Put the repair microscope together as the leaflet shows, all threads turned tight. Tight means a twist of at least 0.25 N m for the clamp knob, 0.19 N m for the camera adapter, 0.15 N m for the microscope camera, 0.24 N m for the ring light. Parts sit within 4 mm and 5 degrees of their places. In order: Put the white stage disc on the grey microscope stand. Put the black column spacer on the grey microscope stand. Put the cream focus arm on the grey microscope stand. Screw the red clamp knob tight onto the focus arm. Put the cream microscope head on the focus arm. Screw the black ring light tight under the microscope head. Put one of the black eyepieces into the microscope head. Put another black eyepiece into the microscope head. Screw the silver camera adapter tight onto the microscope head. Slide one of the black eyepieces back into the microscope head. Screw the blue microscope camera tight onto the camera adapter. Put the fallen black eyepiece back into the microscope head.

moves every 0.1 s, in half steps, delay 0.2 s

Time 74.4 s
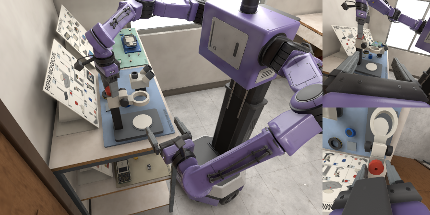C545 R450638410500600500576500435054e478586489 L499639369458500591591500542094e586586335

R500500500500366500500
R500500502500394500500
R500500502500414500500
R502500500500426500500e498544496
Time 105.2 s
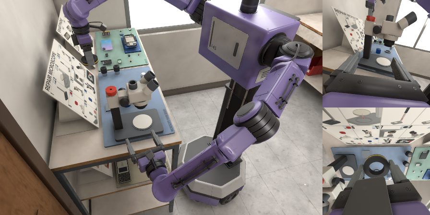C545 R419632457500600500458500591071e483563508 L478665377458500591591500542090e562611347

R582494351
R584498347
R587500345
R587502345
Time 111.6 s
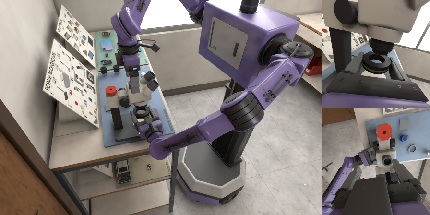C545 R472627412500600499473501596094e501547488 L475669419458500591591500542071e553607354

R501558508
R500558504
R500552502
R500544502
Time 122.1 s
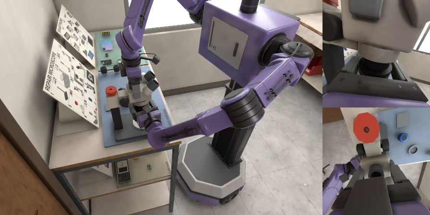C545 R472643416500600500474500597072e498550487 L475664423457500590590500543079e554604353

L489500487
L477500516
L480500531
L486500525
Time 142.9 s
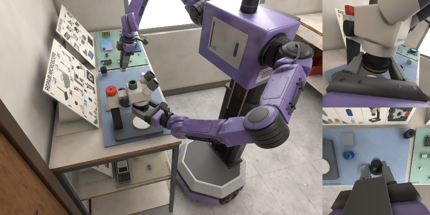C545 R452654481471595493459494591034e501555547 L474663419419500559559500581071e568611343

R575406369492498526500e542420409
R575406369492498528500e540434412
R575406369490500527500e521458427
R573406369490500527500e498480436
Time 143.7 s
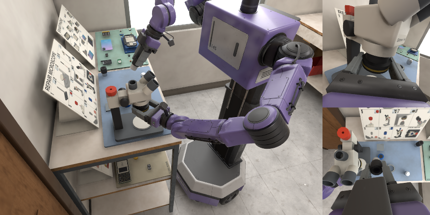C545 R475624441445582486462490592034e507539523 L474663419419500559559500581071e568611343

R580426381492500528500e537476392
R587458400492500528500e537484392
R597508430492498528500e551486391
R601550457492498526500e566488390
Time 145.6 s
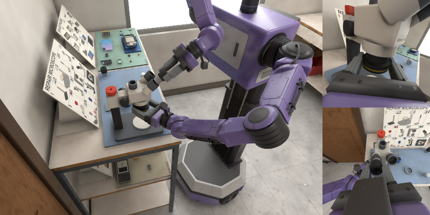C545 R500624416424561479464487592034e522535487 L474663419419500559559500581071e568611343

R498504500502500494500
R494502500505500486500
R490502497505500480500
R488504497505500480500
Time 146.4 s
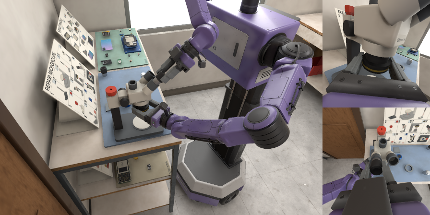C545 R497626416431569481463488592034e515537490 L474663419419500559559500581071e568611343

R488510497
hold
hold
hold
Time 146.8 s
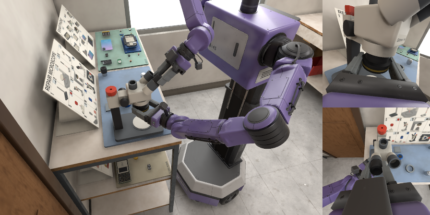C545 R495628415431570481463488592034e512539489 L474663419419500559559500581071e568611343

R498502500500500500518
hold
hold
hold
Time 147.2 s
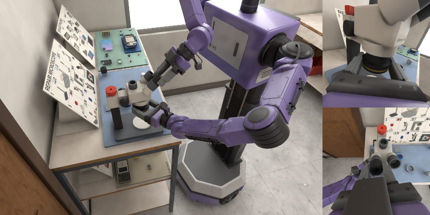C545 R494628415431570481463488592052e512539489 L474663419419500559559500581071e568611343

R504496502
R522478505
R539460513
R544448527506498500500
R537450549512494499500e510480557
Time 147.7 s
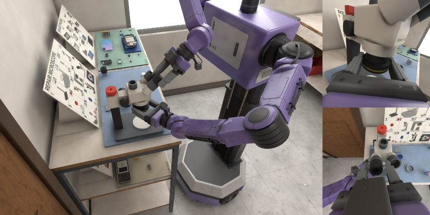C545 R496627415431570481463488592052e514537490 L474663419419500559559500581071e568611343

R507464581524488494500e478492587
R474480613537482490500e450510617
R445498637547476487500e431528638
R426516647551472485500e422550647
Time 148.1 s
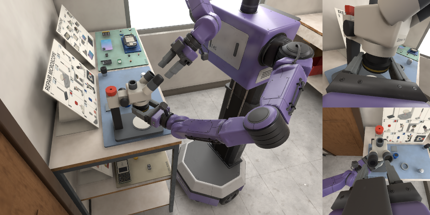C545 R500620423433572484459482590052e513535502 L474663419419500559559500581071e567611343

R412536644553468482500e418568643
R401552634553466480500e423584631
R392568623554466478500e430598616
R384578614552464477500e439604602
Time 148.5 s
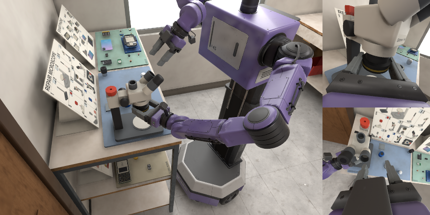C545 R489622445440580494444465575052e500544524 L474663419419500559559500581071e568611343

R380584610552464475500e450606591
R378588610550462473500e461604580
R378588610548462471500e471598568
R378588610546462471500e478590557
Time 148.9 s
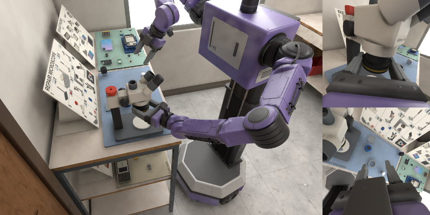C545 R471633462451587506427455552052e492560539 L474663419419500559559500581071e568611343

R378588610544460469500
R376588610542460467500
R376588610540460465500
R378586610538460464500e478552497
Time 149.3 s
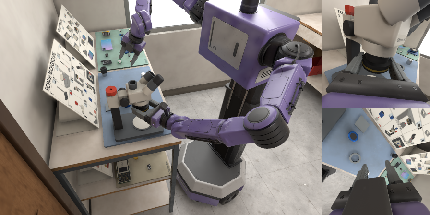C545 R452646478463591518412459524052e489573547 L474663419419500559559500581071e568611343

R378586610535458462500e475550486
R378584610533458460500e470546472
R381584606531460460500e465548458
R389580601527462462500
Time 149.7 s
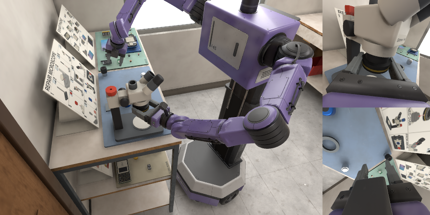C545 R433659494476592530403476498052e485580545 L474663419419500559559500581071e568611343

R414574582520470471500
R442562562513480481500
R467542538
hold
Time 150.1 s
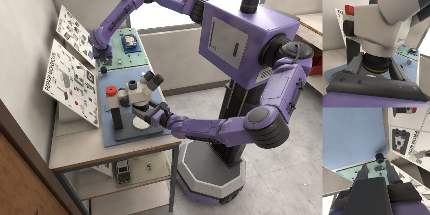C545 R417671508488591539403497478052e480587538 L474663419419500559559500581071e568611343

hold
hold
hold
hold
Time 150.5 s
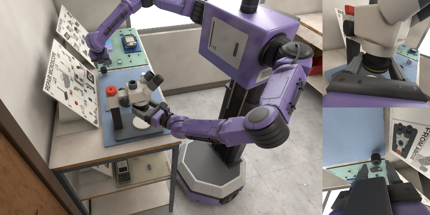C545 R414675512489591541403500475052e479589537 L474663419419500559559500581071e568611343

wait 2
R499518508
R497534516
R496548524
R494550524
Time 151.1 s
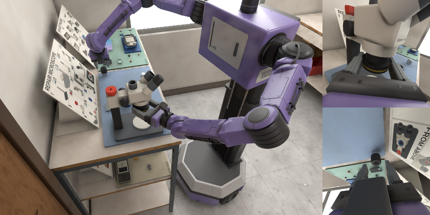C545 R414677512489591541403500475052e479589537 L474663419419500559559500581071e568611343

R495542520
R497532516
R497520510
R500510504
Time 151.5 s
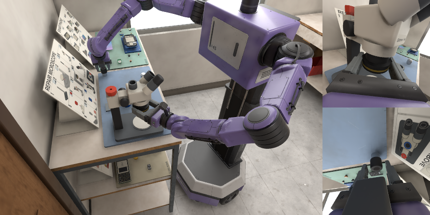C545 R413684516489591541403500475052e478592536 L474663419419500559559500581071e568611343

hold
hold
R500500500500500500478
hold
hold
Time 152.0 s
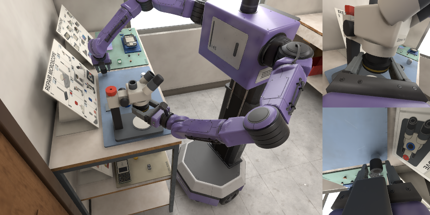C545 R413685516489591541403500475052e478593536 L474663419419500559559500581071e568611343

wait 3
R504496498
R517470487500500504500e509488521
R536442472499500510500
R561416450499500518500
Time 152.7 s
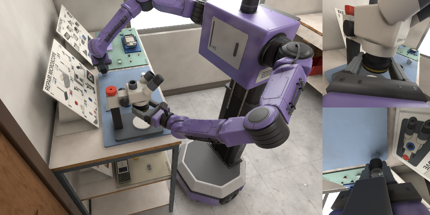C545 R413685516489591541403500475034e479592536 L474663419419500559559500581071e568611343

R585406432498500524500
R600402419498500528500e533450546
R608400415496500530500
R610400413496500530500
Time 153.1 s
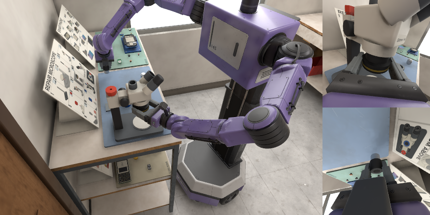C545 R422673509480590540404490474034e483585544 L474663419419500559559500581071e568611343

R612400411496500530500
R612400411494502530500e513440483
R612400411494502530500e512430471
R612400413494502530500e513418457
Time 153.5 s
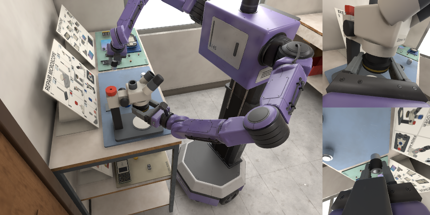C545 R439658495466586537407474475034e487577546 L474663419419500559559500581071e568611343

R612400413494500530500e516406437
R612398411494500530500e523396421
R612398411492500530500e534390410
R612398411492500530500e549388401
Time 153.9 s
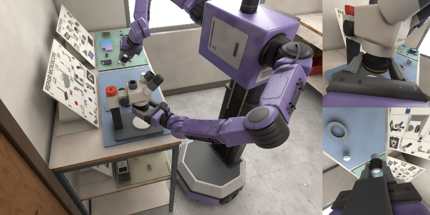C545 R456642481452581534412458476034e489564538 L474663419420500559559500580071e568611343

R612400411492500530500e565388396
R612408409492498530500e578396389
R609418403492498530500e588406384
R601442393490498529500e589424368
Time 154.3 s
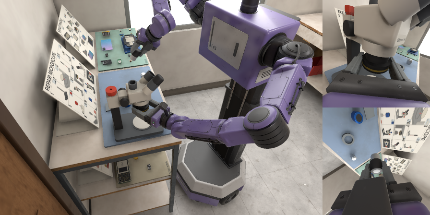C545 R473626467439573531421443478034e497547523 L474663419420500559559500580071e568611343

R594468380490498527500e588444352
R587498366488496527500e587470333
R578520361488496527500e584494329
R554534381491496521500
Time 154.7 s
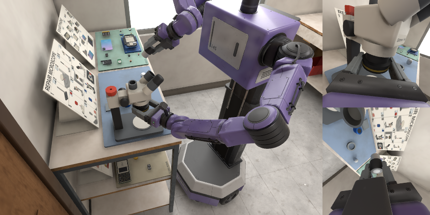C545 R487617454429565527430432480034e508538508 L474663419420500559559500580071e568611343

R530538412493498514500
R511530449495498508500
hold
hold
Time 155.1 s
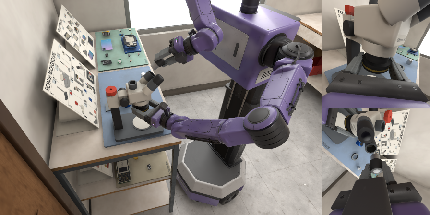C545 R497621434421556523440422483034e520538482 L474663419420500559559500580071e567611343

hold
hold
hold
hold
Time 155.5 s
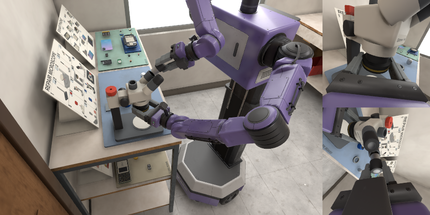C545 R497623432420556522441421483034e520539481 L474663419420500559559500580071e568611343

R496504498498498500500
R492508495
R490510497498498498500
R494508498
R498506500
hold
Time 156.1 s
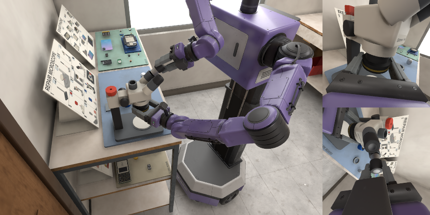C545 R496624431420556521440421484034e519539481 L474663419420500559559500580071e568611343

R498504500502500494500
R494504498503500486500
R490506497505500480500
R484508495505498478500
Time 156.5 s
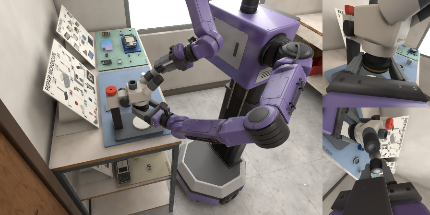C545 R496624431420557521440422483034e518539481 L474663419420500559559500580071e568611343

R480514495505498482500e455518511
R476520492
R478520495 L500500500500500500500
R484516495
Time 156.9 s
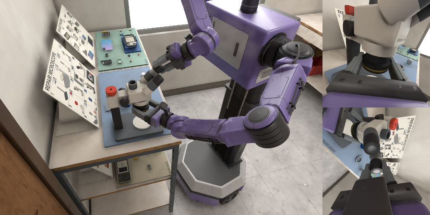C545 R493625431427564523432429481034e512542483 L474663419420500559559500580071e568611343

hold
R494506498
hold
hold
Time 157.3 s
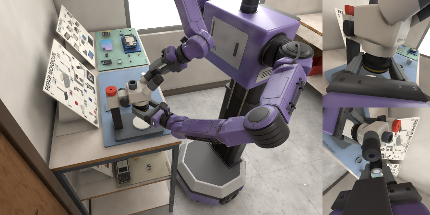C545 R491628430427565523431430480034e510543482 L474663419420500560560500580071e568611343

hold
R498502498498500500514
hold
hold
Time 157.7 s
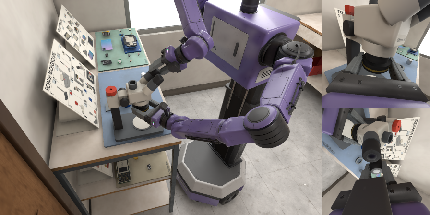C545 R491628430427565523431430480035e510543482 L474663419420500559559500580071e567611343

hold
R512490499
R531472492
R549456487
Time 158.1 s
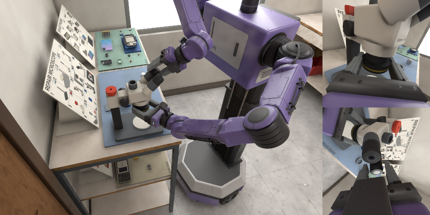C545 R491628430427565522431430481048e510543482 L474663419420500560560500580071e568611343

R557448486500500498500
R542458503500500494500e519482519
R514474531499500488500e483490549
R477496567497498480500e442500590
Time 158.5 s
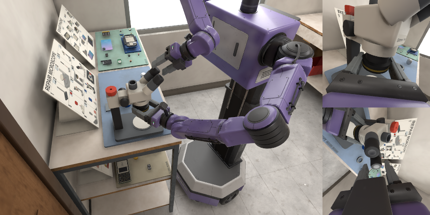C545 R497622428427565522431430481048e515540483 L474663419420500560560500580071e567611343

R445514599496496472500e411516632
R424528621494496468500e397536665
R415534633494496466500e397562690
R413538636492496463500e414584707
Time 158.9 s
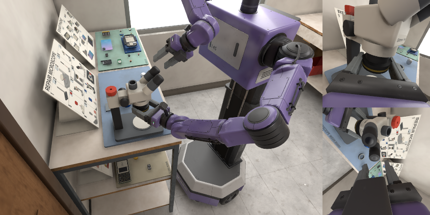C545 R494621438435573520424437481048e504541500 L474663419420500560560500580071e568611343

R413538636492494463500e437608714
R417542637492494463500e464626710
R423548633494494466500e489640698
R435560628494494466500
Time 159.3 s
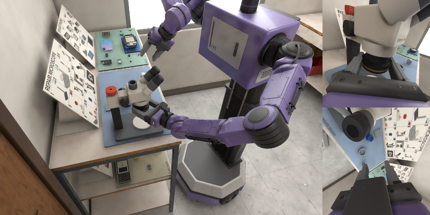C545 R480626458450585515414452481048e492556532 L474663419420500559559500580071e568611343

R450576621492494465500
R466592612492494465500
R485610605492494465500
R499624598492494465500
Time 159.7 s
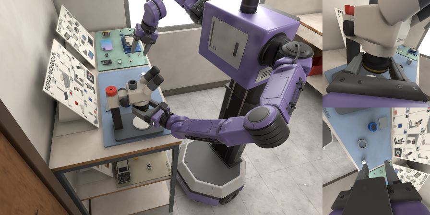C545 R470636478466594510407469480048e495579558 L474663419420500559559500580071e568611343

R512638593492494465500
R520642588490494465500
R525644582490494467500
R524628568492494471500
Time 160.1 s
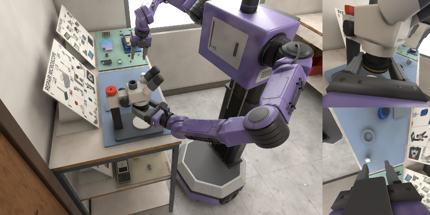C545 R469655493485599504404486477048e506600572 L474663419420500559559500580071e568611343

R517606547
R510574527499498490500
hold
R502518506
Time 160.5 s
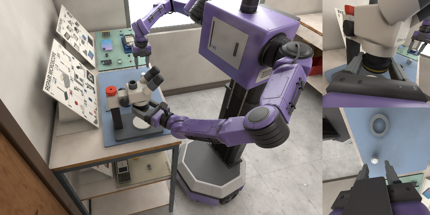C545 R472674503499600499403499475048e515610576 L474663419420500559559500580071e568611343

hold
hold
hold
hold
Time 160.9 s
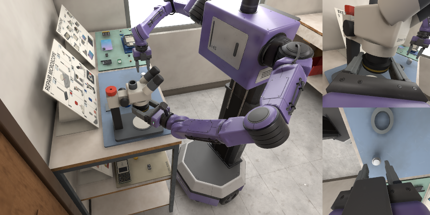C545 R473678504500600500403500475048e515610576 L474663419420500559559500580071e568611343

hold
R500518500
R500538500
R498554500
R498556500500498500500
R498548502
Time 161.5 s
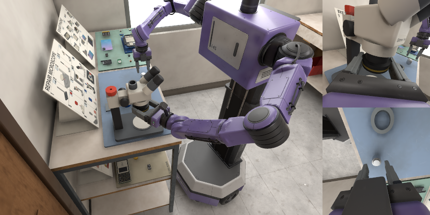C545 R473681504500600500403500475048e514609575 L474663419420500559559500580071e568611343

R500536502
R500522502
R502512500
hold
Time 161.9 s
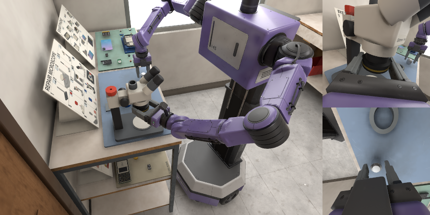C545 R472688504500600500403500474048e511607574 L474663419420500559559500580071e568611343

hold
hold
R500500500500500500478
hold
